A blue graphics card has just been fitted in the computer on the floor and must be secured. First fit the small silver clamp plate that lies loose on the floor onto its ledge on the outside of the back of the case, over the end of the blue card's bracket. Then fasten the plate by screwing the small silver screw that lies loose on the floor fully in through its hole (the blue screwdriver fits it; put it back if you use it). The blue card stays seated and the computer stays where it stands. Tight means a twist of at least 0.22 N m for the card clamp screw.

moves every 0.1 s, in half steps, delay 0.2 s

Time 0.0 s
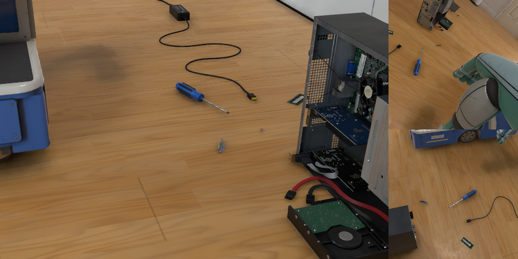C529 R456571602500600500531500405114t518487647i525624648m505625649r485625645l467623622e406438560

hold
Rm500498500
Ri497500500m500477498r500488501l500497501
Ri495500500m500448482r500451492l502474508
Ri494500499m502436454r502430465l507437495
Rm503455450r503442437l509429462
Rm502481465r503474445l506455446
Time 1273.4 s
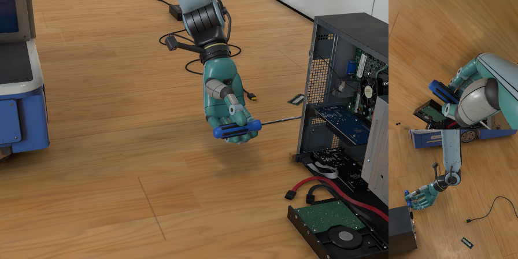C529 R525623479541516410491599513018t519539648i526576649m504574650r485573645l467570630e455490509

R500506519499514494500
R503508514482510491500
R502508508471506489500
R502504504467502489500
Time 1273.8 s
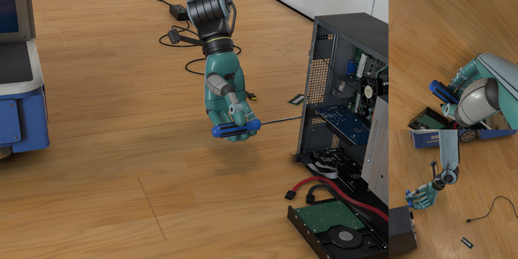C529 R525624481536523409492597521018t519539648i526576649m504574650r485573645l467570630e456490509

R502496501473498495500
R502488497482496503500
R502488497490494505500
hold
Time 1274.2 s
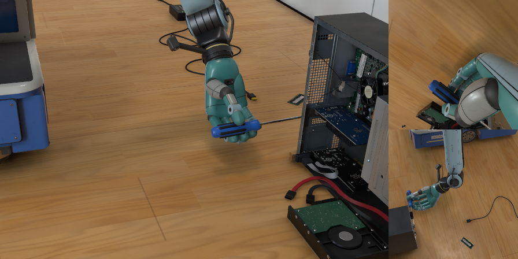C529 R525624481535507407496600506018t519539648i526576649m504574650r485573645l467570630e452501511

hold
hold
R503498502500500500500
hold
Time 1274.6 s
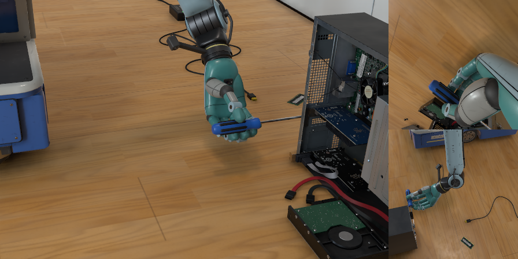C529 R525623481537505407493600503018t519539648i526576649m504574650r485573645l467570630e452500512

hold
R502504504501502494500t498519493r500499500
R502510508505504491500
R502508508513504494500
R503502507523502500500
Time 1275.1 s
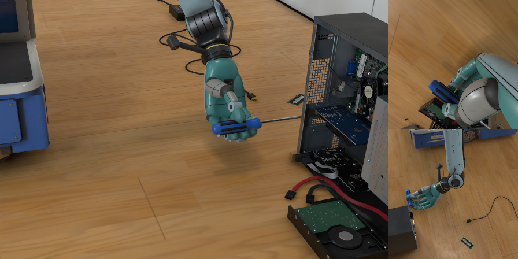C529 R525623481536505407494600503018t519540648i526576649m504574650r485574645l467570630e451501512

R503494502532500506500
R504488498534498509500
R504478493524494517500
R506470487510492522500
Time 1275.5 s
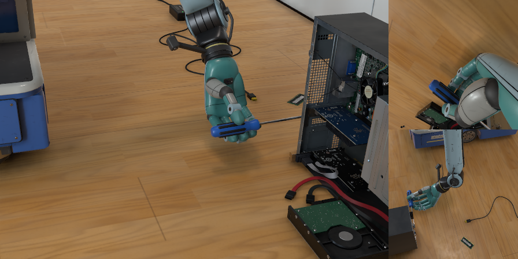C529 R524624482535516408494599514018t519540648i526576649m504574650r485574645l467570630e455493510

R505474491492492516500
R506486494478496505500
R503498499470496496500
R503506502467498489500
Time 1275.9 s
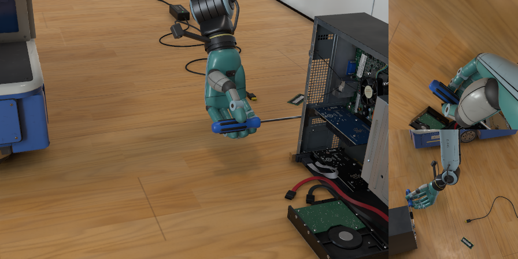C529 R525621480537523410484597519018t519540648i526576649m504574650r485574645l467570630e458487510

R501516510477504481500
R501526514490508478500
R502522513509508482500e498512503
R502510508523504493500
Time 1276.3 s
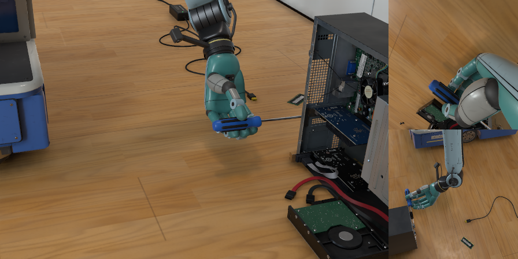C529 R525622480537508407490599504018t519540648i526576649m504574650r485574645l467570630e453499512

R502498504531500503500
R503490499534498509500t498519494r500497499
R504478493524496517500
R506470490510492522500
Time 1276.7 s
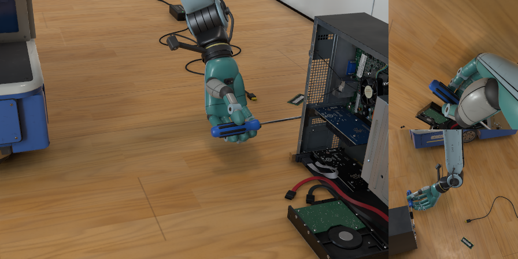C529 R524624481535516408494599514018t519540648i526576649m504574650r485574645l467570630e457491511

R506474490492492516500
R506486494478494505500
R504498498470496496500
R502506504467498489500
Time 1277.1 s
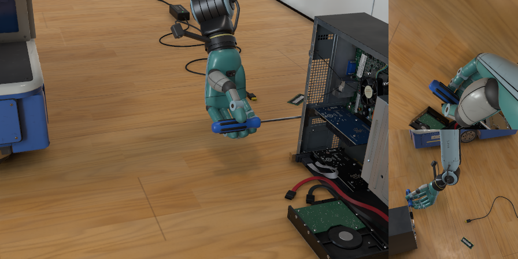C529 R525621480537523410484597519018t519539648i526576649m504574650r485573645l467570630e460486510

R501516510477504481500
R501526514491508476500
R502520513509508482500
R502510508523504493500
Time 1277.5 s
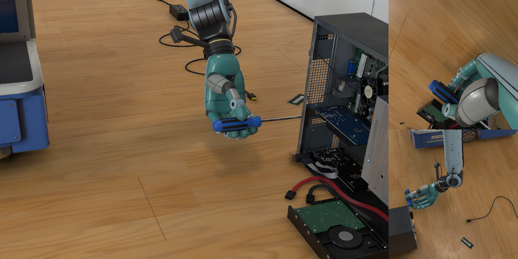C529 R525622480537508407490599504018t519539648i526576649m504574650r485573645l467570630e454498512

R502498504531500503500
R504490500534498509500
R504478493524494517500
R506470490510492522500
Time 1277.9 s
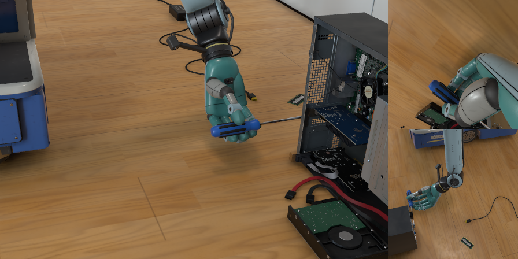C529 R524624481535516408494599515018t519539648i526576649m504574650r484573645l467570630e457491511

R506474490492492516500
R506486494478494505500
R504498498468496494500
R503504502467498489500
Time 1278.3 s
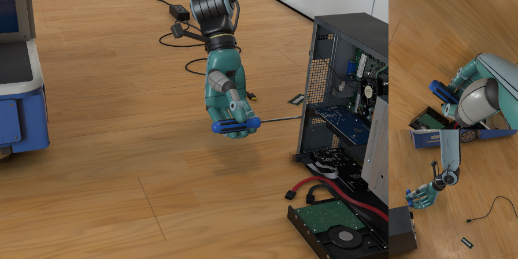C529 R525621480537524410484597519018t519539648i526576649m504574650r484573645l467570630e460485510

R501510506475502487500
R498514508486504484500
R499512506
hold
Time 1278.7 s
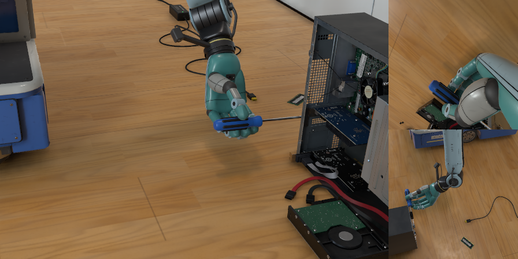C529 R525621480538508408489599504018t518539648i526575649m504574650r484573645l467570630e455497512

hold
hold
hold
R502500501
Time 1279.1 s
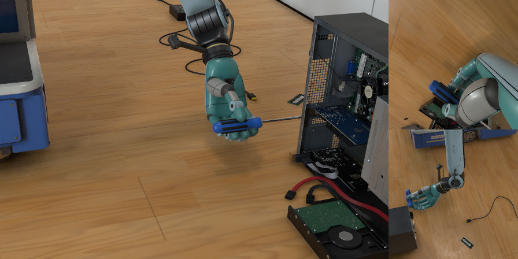C529 R525622481537505407493600503018t518539648i526575649m504574650r484573645l467570630e454499512

R503500502
hold
hold
hold
R503496502512500503500
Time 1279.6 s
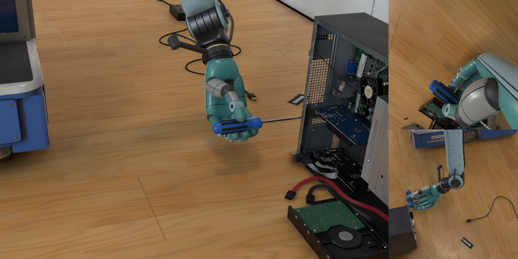C529 R525623481537505407493600503018t518539648i526575649m504574650r484573645l467570630e454499512

R504492500526500507500
R504490500536500510500
R504488498542500512500
R504488498542500512500
R504486498544500513500
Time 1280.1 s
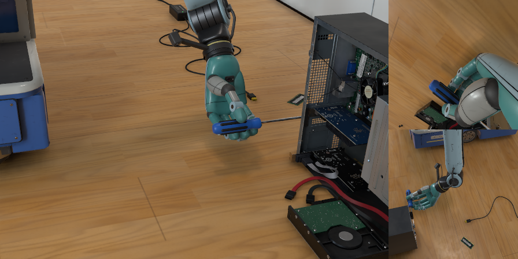C529 R525623481537517409489598514018t519539648i526575649m504574650r484573645l467570630e459488511

R505486496543502515500t497519493i499488496m501491496
R505488496543502515500
R506488494544502513500
R505490496544500513500
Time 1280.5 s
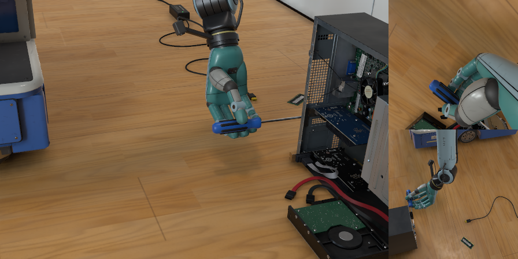C529 R525622481535539415482592535018t518539648i526575649m504574649r484573645l467570630e465475505

R504488493544500513500
R504488493542500512500
R506492494
R505494496518502504500
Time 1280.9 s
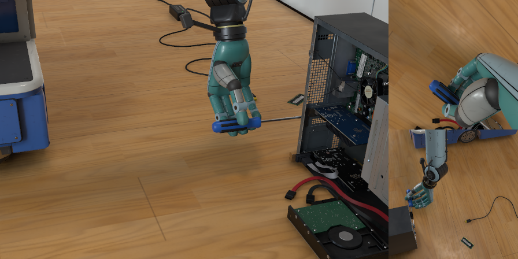C529 R525622481531560426476580555018t518539648i526575649m505573649r485572645l467570630e472465498

hold
hold
hold
hold
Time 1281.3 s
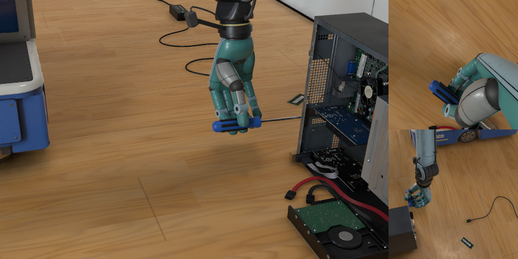C529 R525622481529568432474574563018t518539648i526575649m505573649r485573645l467570630e475462494

hold
hold
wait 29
R503496499510500504500
R504496498519500507500t498519494i499489497
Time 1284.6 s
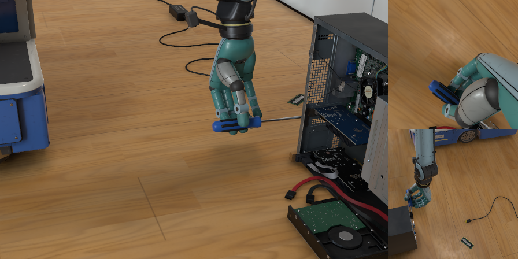C529 R525622480529568433474573563018t518539648i526575649m505573649r485573645l467570630e475462494

R503494495526500507500
R504494493528500508500
R506494494523500505500
hold
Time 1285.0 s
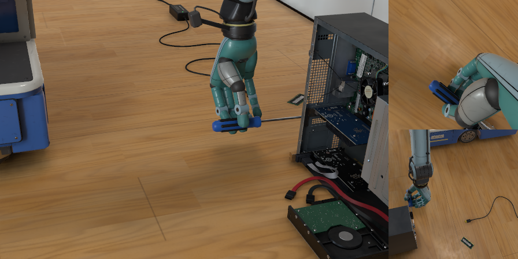C529 R525621480526576440472565570018t518539648i525575649m505573649r485573645l467570630e478459490

hold
hold
hold
hold
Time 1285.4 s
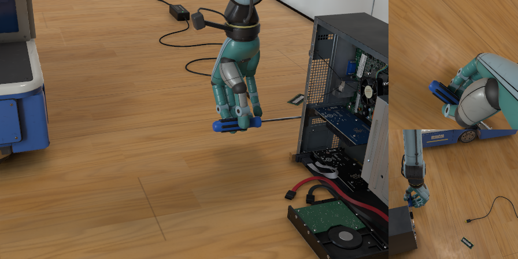C529 R525621480525580445471560574018t518539648i525575649m505573649r485573645l467570630e478459487

R503496499510500504500
R504496498517500506500
R505494496526500507500
R506496494528500508500
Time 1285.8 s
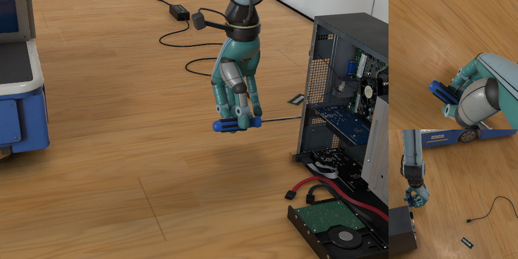C529 R525621480524581446470559575018t518539648i525575649m505573649r485573645l467570630e478459486

R505496496525500506500
hold
hold
hold
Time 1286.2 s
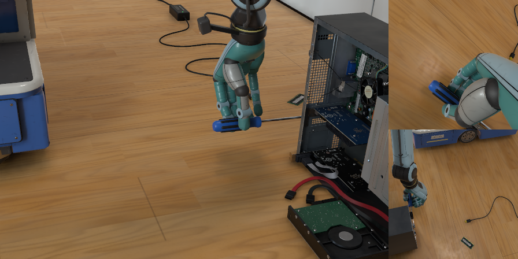C529 R525621480520588458468547583018t518539648i525575649m505573649r485573645l467570630e479459479

hold
hold
R504496498508500502500
R505496496518500504500
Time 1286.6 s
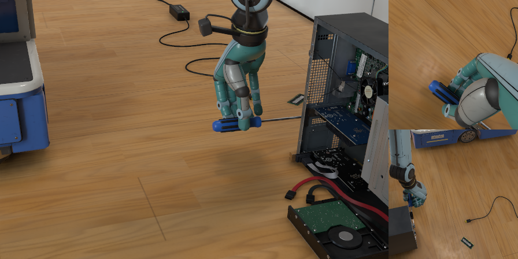C529 R525621480520589459468545583018t518539648i525575649m505573649r485573645l467570630e479459479

R506496494526500507500
R506496494531500507500
R505496496
hold
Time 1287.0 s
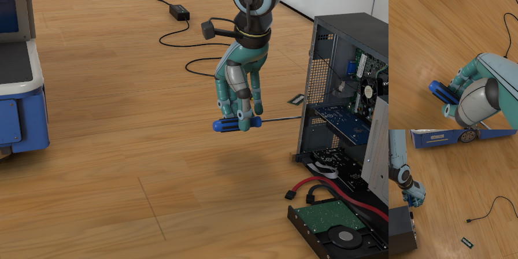C529 R525621480517593469467535587018t518539648i525575649m505573649r485573645l467570630e478461474

R506498499506500501500
hold
hold
hold
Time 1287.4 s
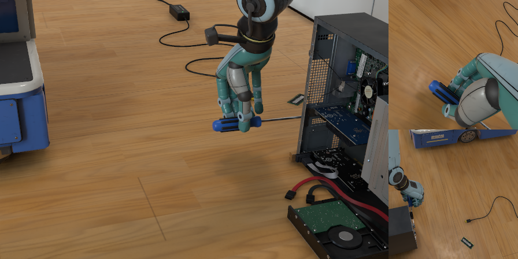C529 R525621480515595474466530589018t518539648i525575649m505573649r485573645l467570630e478463471

R505498496514500504500
R504498493530500509500
R506498490542500512500
R506500490548500513500
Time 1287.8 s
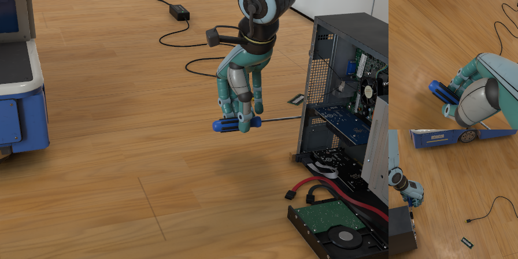C529 R525621480513597479465524591018t518539648i525575649m505573649r485572645l467570630e477465469

R506500490550500514500
R508502491550500514500
R508502491547500512500
R507502493542500512500
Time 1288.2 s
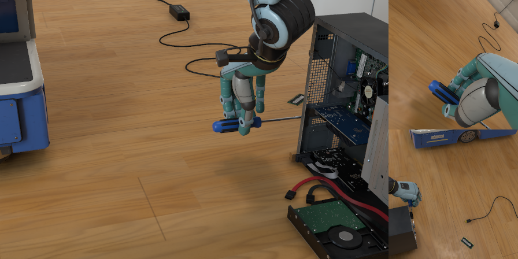C529 R526622480506600504464498593018t519539648i525575649m505573649r485572644l467570630e474477460

R504500493536500510500
R503498495525500506500
hold
R503498499
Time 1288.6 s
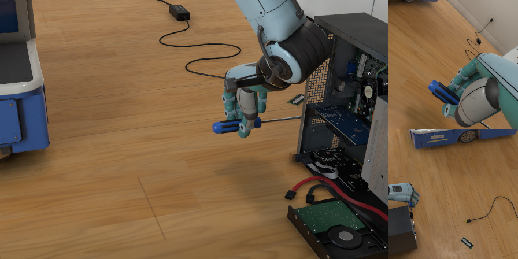C529 R526622480499597523465478591018t519539648i525575649m505573649r485572644l467570630e466495455

hold
hold
hold
R503496499494500499500e506482501
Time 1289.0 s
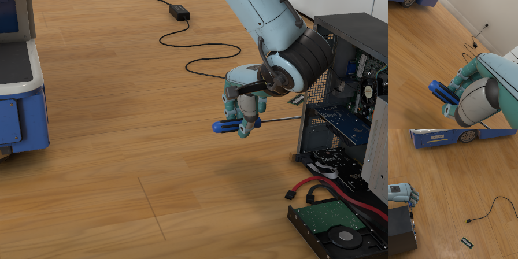C529 R526622480499597526465476590018t519539648i525575649m505573649r485572644l467570630e465498455

R501494498490500496500e518454504
R498492499484500495500e527430505
R495490497483502494500
R492492498484500495500
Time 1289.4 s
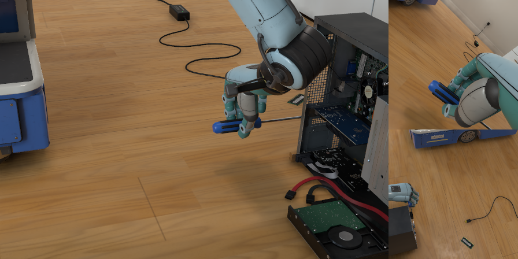C529 R526622479500598522465480591018t519538648i525575649m505573649r485572644l467570630e467493455

R489494498489500495500
R488496500490500496500
R492498502488500497500t499520493m501493497
R494498506478500494500
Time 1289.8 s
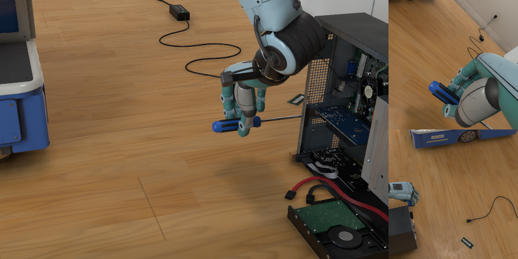C529 R525621479503599515465487593018t518538648i525574649m505573649r485572645l467570630e470484456

R495498509466500491500
R494498510458500488500
R496496510455500486500
R496498510453500485500
